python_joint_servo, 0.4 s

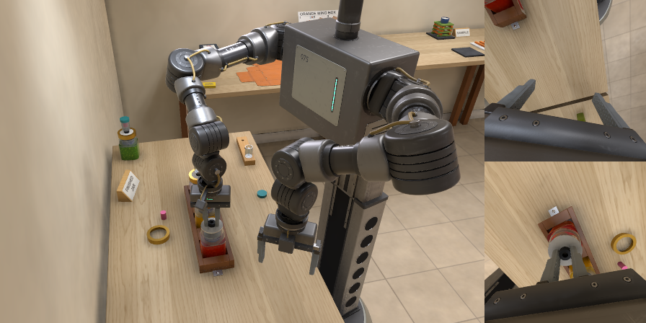R joints 90 -4 -115 86 -65 2 -59, 477 10 998, 0 0 -100, 87 -50 0, 21. L joints 111 44 -126 125 -64 1 -151, 429 311 1093, 0 0 -100, -68 73 0, 110. Torso joints 907. Base. Camera 858 825 1832, -42 -71 -57, -87 50 1
right.servo_j([1.572, -0.075, -2.000, 1.506, -1.137, 0.030, -1.037])
right.gripper.move(0.021)
left.servo_j([1.940, 0.768, -2.206, 2.178, -1.119, 0.012, -2.634])
left.gripper.move(0.110)
torso.move(0.907)
base.move(0.000, 0.000, 0.000)

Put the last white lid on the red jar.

right.servo_j([1.573, -0.078, -2.002, 1.510, -1.139, 0.022, -1.030])
right.gripper.move(0.034)
